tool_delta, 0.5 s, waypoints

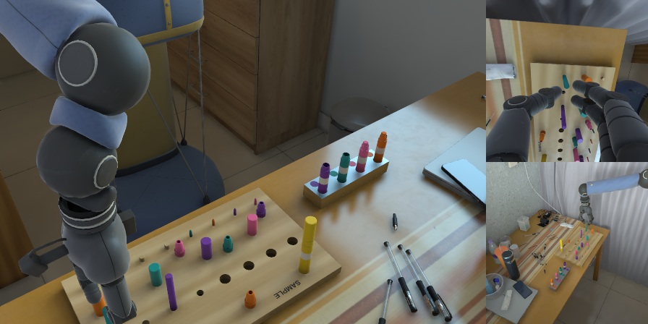R -185 563 380, -7 100 6, -57 -9 82, 17, tips 0 -21 177, 15 19 178, -15 18 178. Base. Camera 686, 0 64 77, 100 0 0

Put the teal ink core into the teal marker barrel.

R500499515500500500489t500507500i500496500m500496500 B500500500
